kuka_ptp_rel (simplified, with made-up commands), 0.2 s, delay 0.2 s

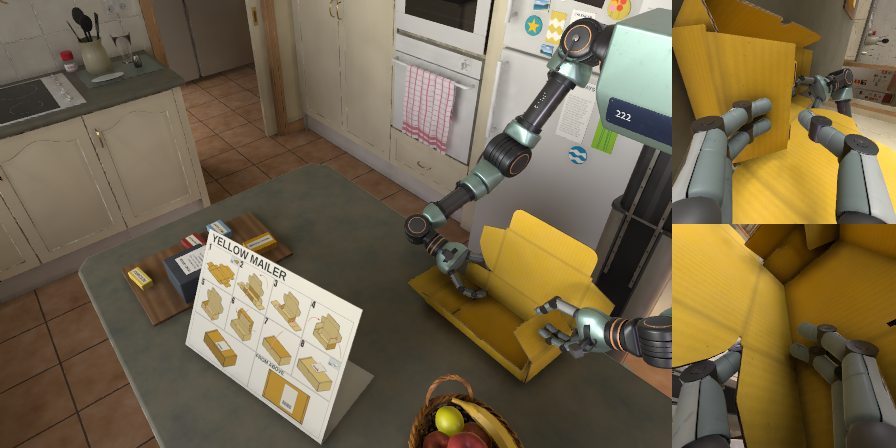R joints 24 9 43 77 -100 11, 458 -103 35, -18 94 -28, 81 -2 -59, 32, tips 0 -31 145, 12 22 146, -12 14 145. L joints 16 7 84 63 -94 99, 510 89 123, 3 -83 -56, 2 -56 83, 27, tips 0 24 145, 12 -21 146, -12 -21 146. Torso joints 878. Base. Camera 1219 407 942, -41 -66 -63, -83 56 -4

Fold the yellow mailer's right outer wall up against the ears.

R: GRIP(33.9)
L: PTP_REL {A1 0.31, A2 2.03, A3 -4.83, A4 4.88, A5 0.96, A6 -4.20}
L: GRIP(30.8)
L: SET_middle({middle_x 0.0, middle_y -1.1, middle_z 0.7})
